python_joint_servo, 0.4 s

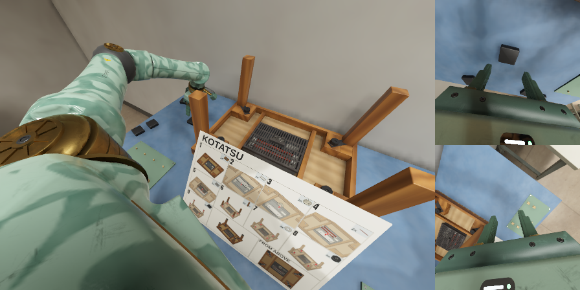R joints 121 62 -83 92 137 -129 106, 551 -391 357, 20 -4 -98, -49 -87 -6, 45. L joints 109 69 -118 73 108 -89 -39, 494 605 92, -9 29 -95, -96 -30 0, 66. Torso joints 217. Base. Head 48 50. Camera 172 58 545, 43 48 -77, 74 -67 0
right.servo_j([2.118, 1.078, -1.455, 1.612, 2.399, -2.252, 1.857])
right.gripper.move(0.045)
left.servo_j([1.894, 1.204, -2.053, 1.274, 1.882, -1.560, -0.682])
left.gripper.move(0.066)
torso.move(0.217)
base.move(0.000, 0.000, 0.000)
head.move(0.836, 0.871)

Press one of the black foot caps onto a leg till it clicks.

right.servo_j([2.116, 1.078, -1.455, 1.613, 2.398, -2.252, 1.857])
left.servo_j([1.820, 1.160, -2.106, 1.193, 1.857, -1.401, -0.755])
base.move(0.000, 0.000, 0.001)
